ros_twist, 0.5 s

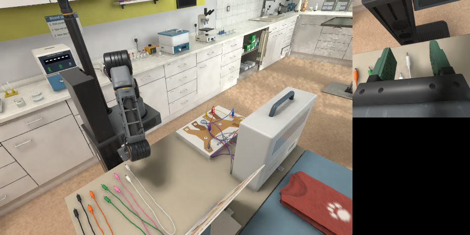R -126 -271 124, 3 81 -59, 100 -4 1, 60. Base. Camera -299 -886 699, 49 65 -58, 75 -65 -8

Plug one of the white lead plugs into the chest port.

twist: {linear: {x: -0.040, y: 0.005, z: -0.055}, angular: {x: 0.09, y: 0.00, z: -0.02}}
gripper: {position: 0.060}
cmd_vel: {linear: {x: 0.000, y: 0.000}, angular: {z: 0.000}}
